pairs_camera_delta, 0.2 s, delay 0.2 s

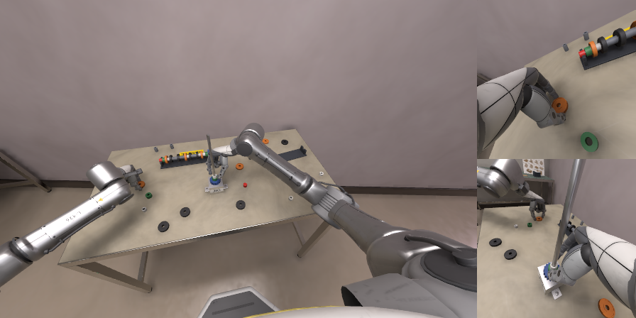R -98 61 698, -24 88 40, -83 -40 38, 14, tips 15 29 134, 17 72 135, 7 47 80, -11 44 71. L -450 112 765, 7 66 75, 48 64 -61, 20, tips 14 -26 134, 16 -78 136, 7 -47 80, -11 -43 71. Base. Camera 1404, 0 -70 -72

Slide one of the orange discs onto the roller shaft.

R: position x=+3 y=-5 z=+2 thumb thumb_x=+0 thumb_y=+0 thumb_z=+0 index index_x=+0 index_y=+0 index_z=+0 middle middle_x=+0 middle_y=+1 middle_z=+0 ring ring_x=+0 ring_y=+0 ring_z=+0 | L: position x=+0 y=+1 z=+1 rotation rx=-0.1 ry=+0.0 rz=+0.0 grip=-15 thumb thumb_x=+0 thumb_y=-9 thumb_z=-2 index index_x=+1 index_y=+11 index_z=-2 middle middle_x=+0 middle_y=+0 middle_z=-4 ring ring_x=+0 ring_y=+0 ring_z=-3 | base forward=+0 left=+0 turn_left=+0.0
